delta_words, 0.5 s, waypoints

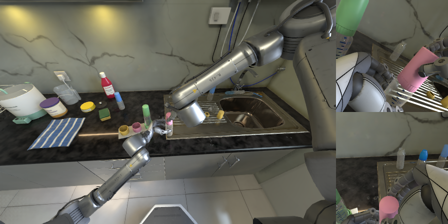R 11 445 418, -49 85 19, 38 0 93, 27, tips 15 26 133, 27 68 135, 6 69 134, -11 47 60. L 4 532 416, 91 36 22, 23 1 -97, 34, tips 15 -26 133, 26 -75 135, 7 -76 135, -11 -74 131. Camera 1467, 0 70 71, 100 0 0

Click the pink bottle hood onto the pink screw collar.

R left 1 away 2 cw 2 close 15t505542482i495480492m500479491r500500500 L down 1 away 2 tipaway 0 close 15t496461484i497523493m499512496r500507499
